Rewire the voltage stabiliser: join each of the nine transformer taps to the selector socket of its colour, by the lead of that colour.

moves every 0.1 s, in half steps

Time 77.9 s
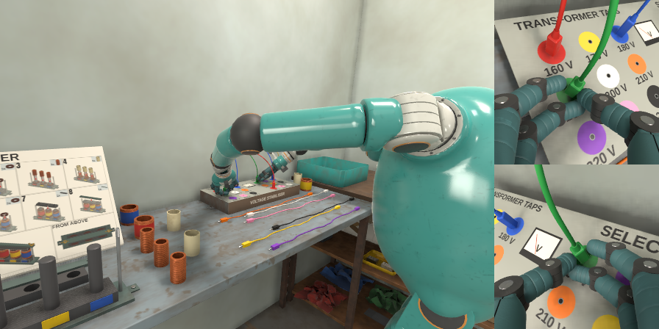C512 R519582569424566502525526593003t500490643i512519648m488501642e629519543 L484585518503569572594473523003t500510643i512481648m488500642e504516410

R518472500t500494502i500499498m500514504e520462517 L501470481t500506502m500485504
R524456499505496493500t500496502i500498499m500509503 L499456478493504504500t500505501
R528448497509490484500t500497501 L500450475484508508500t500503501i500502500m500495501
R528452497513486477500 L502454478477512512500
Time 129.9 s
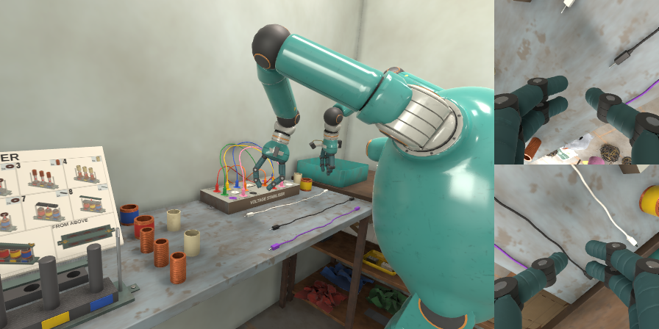C512 R590563538510596527489474596017t500483645i512517646m488516647e645468543 L520564472473596490595526485017t500517645i512484647m488484646e514467418

R556518464513488468500 L532520440469510514500
R556524461514488467500 L533526438469510514500
R558530460514488467500 L532532436469512514500e523506551
R558538460513486468500 L532538436469512514500
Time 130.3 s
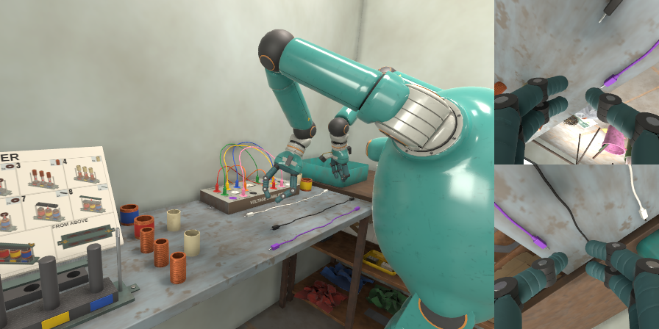C512 R603568530529588538474469591017t500483645i512517646m488516647e635468539 L526570458461588472590531470017t500517645i512484647m488484646e517467427

R557544463513488468500e432526475 L531544438469510514500
R556550464513488468500 L532552440469510514500
R545556469512488471500 L526558450473510512500
R534558475508490477500 L521560462478508509500
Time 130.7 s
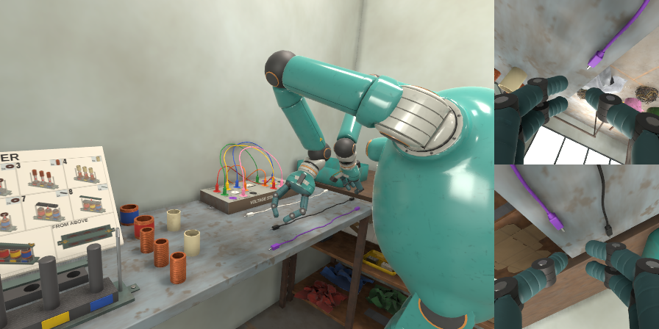C512 R614579524543575550458468585017t500483645i512517646m488516647e620477534 L532581445450576458584532457017t500517645i512484647m488484646e523476441

R521550484504496486500 L513550477488504507500
R510536493 L506536490
R505520497 L503520496
R502508499
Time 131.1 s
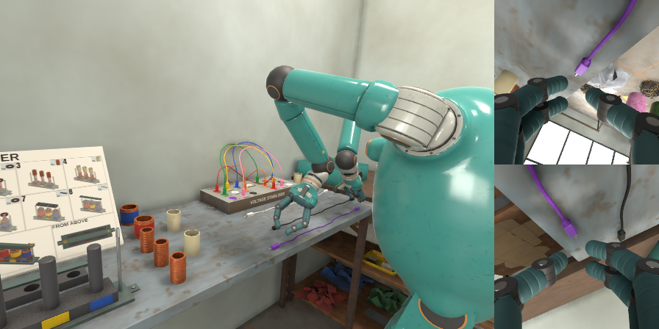C512 R616586522545573551456469584017t500483645i512517646m488516647e615485532 L533587443448573456583532455017t500517645i512484647m488484646e524485446

hold
hold
R505508504 L494508494
R510518510500502500500 L487516489499500498500
R512530514500504500500 L484528483497502499500
